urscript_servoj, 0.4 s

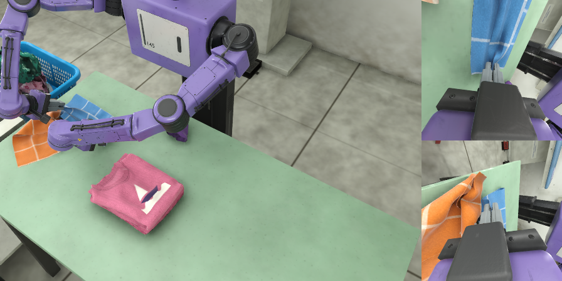R joints 107 41 35 85 -7 -117 150, 377 -322 838, -77 0 -64, -64 -1 77, 6. L joints 68 -8 94 48 -22 -134 20, 381 -87 824, -73 -1 -68, -68 -1 73, 6. Torso joints 722. Base. Camera 924 706 1835, -54 -36 -76, -55 84 0
servoj([1.8734, 0.7185, 0.6029, 1.4873, -0.1256, -2.0396, 2.6265]) # right
rq_move(239) # right
servoj([1.1824, -0.1413, 1.6364, 0.8419, -0.3762, -2.3353, 0.3482]) # left
rq_move(238) # left
set_torso([0.722])
set_base([0.000, 0.000, 0.0000])

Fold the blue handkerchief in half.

servoj([1.8705, 0.7078, 0.6018, 1.4705, -0.1127, -2.0497, 2.6245]) # right
rq_move(225) # right
servoj([1.1869, -0.1321, 1.6397, 0.8632, -0.4112, -2.3110, 0.3372]) # left
rq_move(218) # left
set_base([0.000, 0.000, -0.0001])
